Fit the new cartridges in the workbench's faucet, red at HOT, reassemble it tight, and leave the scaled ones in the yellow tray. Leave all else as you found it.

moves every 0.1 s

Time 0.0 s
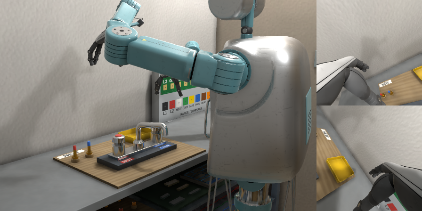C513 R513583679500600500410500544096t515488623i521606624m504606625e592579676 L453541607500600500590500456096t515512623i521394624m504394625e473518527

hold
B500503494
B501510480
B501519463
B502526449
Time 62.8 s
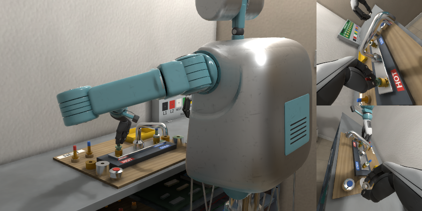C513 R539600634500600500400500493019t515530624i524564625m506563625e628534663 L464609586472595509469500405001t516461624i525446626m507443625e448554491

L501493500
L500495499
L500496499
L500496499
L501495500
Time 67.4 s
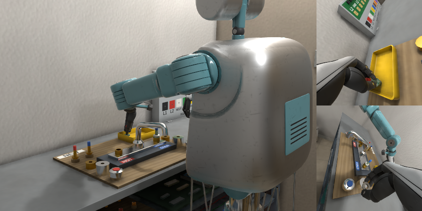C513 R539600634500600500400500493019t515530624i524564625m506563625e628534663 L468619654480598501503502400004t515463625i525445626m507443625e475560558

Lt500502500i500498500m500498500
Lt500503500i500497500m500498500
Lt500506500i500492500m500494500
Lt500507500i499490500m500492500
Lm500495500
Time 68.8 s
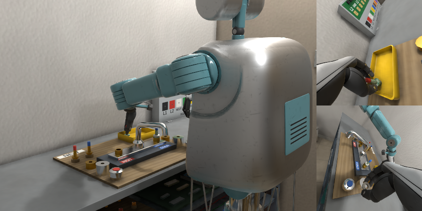C513 R539600634500600500400500493019t515530624i524564625m506563625e628534663 L468619654480598501503502400023t515472625i524434626m507434625e475560558

L500494500500500499500
L500482500499500499500
Rt501507498i499496499m501498499 L498471498498500499500t500499500i500501500m500502500
L492472489
L484481477499500498500m500501500
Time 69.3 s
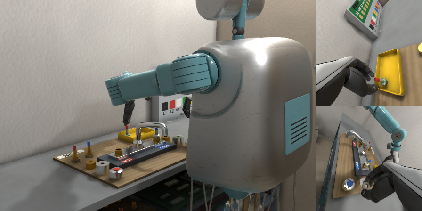C513 R539600634500600500400500493019t515531624i524565625m507564625e628534663 L466610652481598500503500400021t515471625i524435626m507435625e471556556

L475490464500500496500e467495464
L470497456500500496500
L468500452500500496500
L468500452500500495500
L467500452500500495500
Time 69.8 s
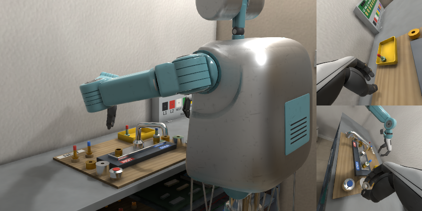C513 R539600634500600500400500493019t515531624i524565625m507564625e628534663 L449607627488599500503501400021t515471625i524435626m507435625e455556534

L466500452500500495500
L467501452499500495500
L467500452500500495500e490496458
L468501452500500496500e493495459
L468501453500500496500
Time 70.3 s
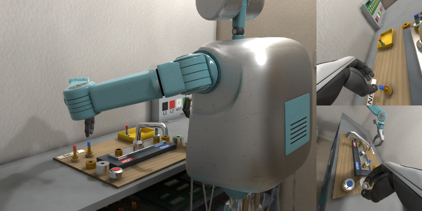C513 R539600634500600500400500493019t515531624i524565625m507564625e628534663 L432607602496600500503501400021t515471625i524435626m507435625e448555510

L472502459
L477504467499500497500
L485506479
L492507490500499499500
L498505497
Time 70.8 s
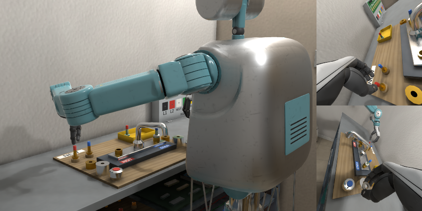C513 R539600634500600500400500493019t515531624i524565625m507564625e628534663 L423610590500600500504500400021t515471625i524435626m507435625e448556500

L500503499
L500501500
hold
hold
L500512499t500499500i500501500m500501500
L500523499t500496500i500504500m500503500
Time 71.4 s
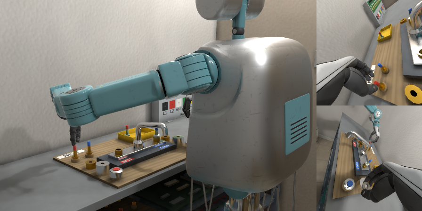C513 R539600634500600500400500493019t515531624i524565625m507564625e628534663 L423612590500600500504500400020t515471625i524435626m507435625e448557500

L501526499t500494500i500506500m500505500
L500521500t500494500i500507500m500505500
L500513500t500495500i500506500m500505500
L500505500t500498499i499502499m500501499
L500501500t500495498i499503499m500503499
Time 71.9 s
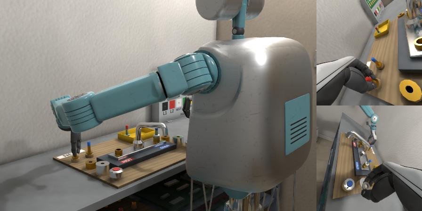C513 R539600634500600500400500493019t515531624i524565625m507564625e628534663 L423621589500600500504500400006t515464625i524443626m507441625e449561501

Lt500491497i499504498m500504498
Lt501490497i499505498m499505498
hold
L500499500
L500498500
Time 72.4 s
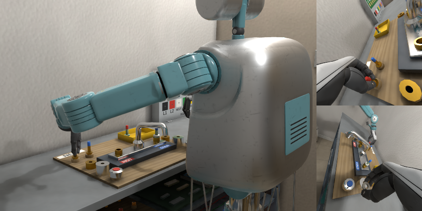C513 R539600634500600500400500493019t515531624i524565625m507564625e628534663 L423621589500600500504500400003t516461624i524445625m506442625e449561501

L500491500
L500483500
L503470500e495484495
L509461500
L522462498
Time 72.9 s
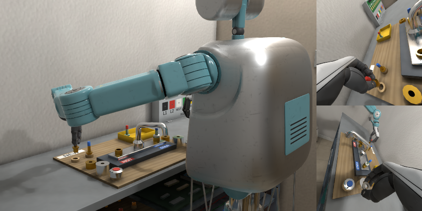C513 R539600634500600500400500493019t515531624i524565625m507564625e628534663 L425609589500600500504500400003t516461624i524445625m506442625e448555498

L536470497
L547482497t500492497
L552494497
L555500497
L553502496
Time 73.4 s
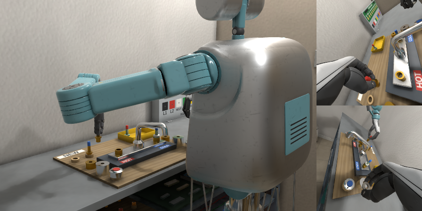C513 R539600634500600500400500493019t515531624i524565625m507564625e628534663 L449601587499600500504500400003t516461623i524445625m506442625e448553491

L545505497
L535508498
L521510499t499493498
L509509499500501499500
L503507500
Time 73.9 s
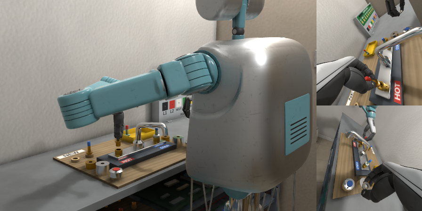C513 R539600634500600500400500493019t515531624i524565625m507564625e628534663 L464604586500600500504500400003t515461624i524445625m506442625e449556491

L500504500
Rt502507498m499497499
L500501500
hold
hold
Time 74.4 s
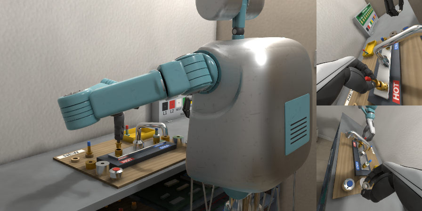C513 R539600634500600500400500493019t516531624i524565625m506563625e628534663 L464606586500600500503500400003t515461624i524445625m506442625e449556491

hold
L500501500
Rt500507498m500497499 L500503500e500499501
Rt500508498 L500505500e500499501
Ri499495499 L500506500
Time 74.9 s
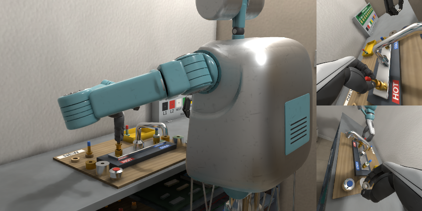C513 R539600634500600500400500493018t516531624i524565625m506563625e628534663 L464608586500600500503500400003t515461624i524445625m506442625e449556491

L500506499
L501505499
L501505499
L500507499
L500509499
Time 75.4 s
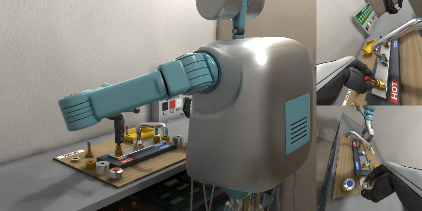C513 R539600634500600500400500493018t516531624i523565625m506563625e628534663 L464610586500600501503501400003t515461624i524445625m506442624e449557491

L500509499
L500509499
L500510499
L500510499
L500510499i500502500m501505498
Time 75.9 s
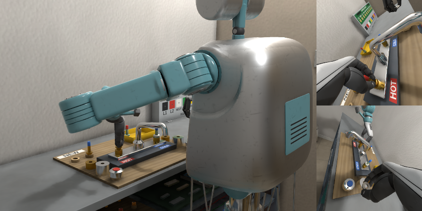C513 R539600634500600500400500493018t516531624i523565625m506563625e628534663 L465612586500600501503501400002t515461624i523446624m506443624e450558491

L500510499
L500511498
L500511498
L500511498
L500512498
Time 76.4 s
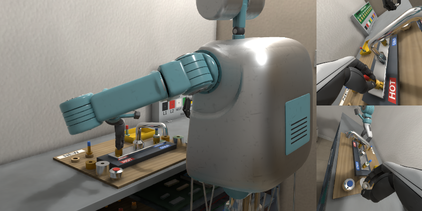C513 R539600634500600500400500493018t516531624i523565625m506563625e628534663 L465614586500600502503502400002t515462624i524447624m507443624e450559491

Rt499508498 L500514498
L500516498t502491497i499502499m499504499
L500519497
L499501501500500500500
hold
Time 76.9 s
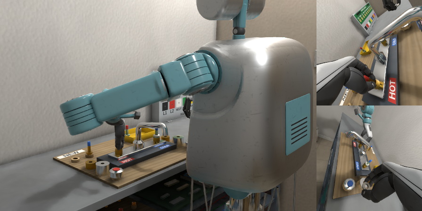C513 R539600634500600500400500493018t515531624i523564625m506563625e628534663 L465614586500600502503502400003t514462624i523447624m506443624e450560491

hold
L500501500
hold
hold
R489496498 L499501501499500500500t501494498m500502499
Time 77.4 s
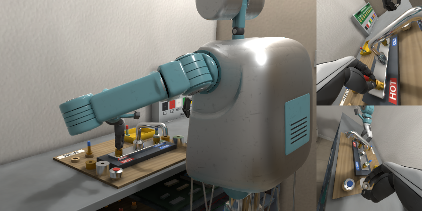C513 R539600634500600500400500493018t515531624i523564625m506563625e628534663 L464614586500600502503502400003t515462624i523447624m506443624e450560490

R476492495 L499500501498500500500t500498500i500501500m500501500
R461494491 L499499501t500501500i500499500m500499500
R450497488 L499496500t500501500i500498500
R445499486 L500490500t500502500i500497500m500498500
R444500486t501509498m500496499e436494499 L500483500t500502500i500498500m500497500
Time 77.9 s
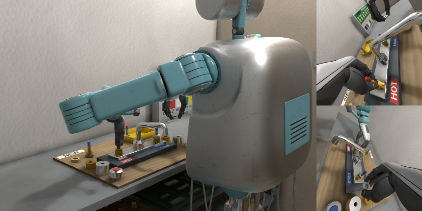C513 R515597629501600500400501493018t515531624i523564625m506563625e602530668 L464611587500600501503501400008t515465624i524444624m506441625e450559491

R445500487i499495499e439495493 L500476500499500501500t500506500i500493500m500493500
R445500487e443498489 L499473499499500502500t500502500i500496500m500498500
R444500486e447501486 L492474493500500504500t500505500i500494500m500496500
R444500486e449502482 L482479486500500506500i500496501
R446500482e451502478 L470488477499500508500t501503500i500496501
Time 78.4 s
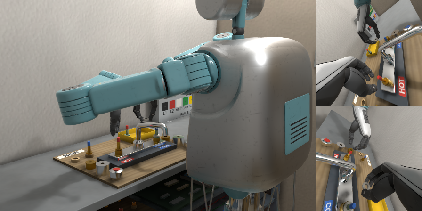C513 R486597622501600500400501493018t515531624i523565626m506563625e572529662 L459599583492600500503500400021t514471624i524436625m506435625e448553489

R449500477e454504475 L462496471499500510500
R456500468e457503472 L459499468500500510500
R464500459 L460500469500500510500
R476500451 L465501473499500509500
R486501448 L473501479499500508500
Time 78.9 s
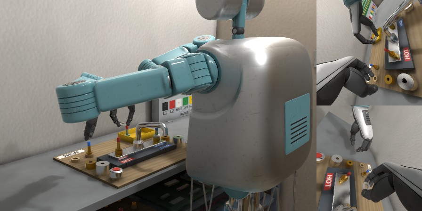C513 R467597601501600500400501493018t515531624i523565626m506563625e549531647 L438598568475597499503500400022t515472624i524435625m506435625e452547473

R493503453e476503474 L482500487500500506500
R496506462e482502478 L489500492500499504500
R498508477 L495500496
R499508488
R500507496
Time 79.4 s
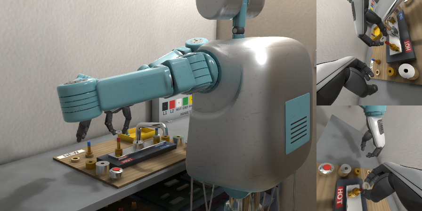C513 R465601587500600500400500493018t515531624i523565626m506563625e540533638 L434598564471596499504500400022t515472624i524435625m506435625e454546469

R500504499
hold
R500501501
hold
hold
hold
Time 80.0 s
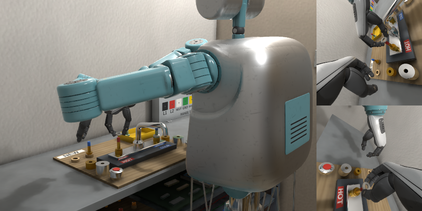C513 R465601587500600500400500493018t515531624i523565626m506563625e540534638 L434598565471596499504500400022t515472624i524435625m506435625e454546470

R499504501
R498507503
R499508503
R500507502
R500506501
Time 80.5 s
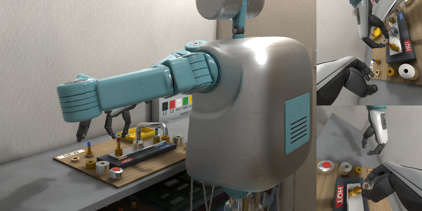C513 R464604588500600500400500493018t515531624i523565626m506563625e540536638 L434598565471596499504500400022t515472624i524435625m506435625e454546470

R500506500
R500506500
R500506500
R500509500
R499512500
